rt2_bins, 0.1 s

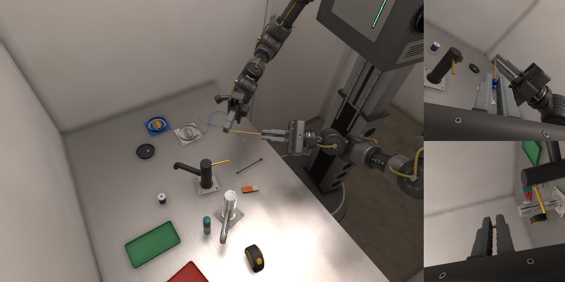R 587 67 222, 67 74 -7, -5 -5 -100, 8. L 481 141 222, 87 -50 -2, -42 -75 51, 9. Base. Camera 859 646 928, -22 -59 -77, -93 36 0

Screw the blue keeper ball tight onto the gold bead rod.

0 128 128 128 128 128 128 255 128 128 127 163 108 126 255 128 128 128
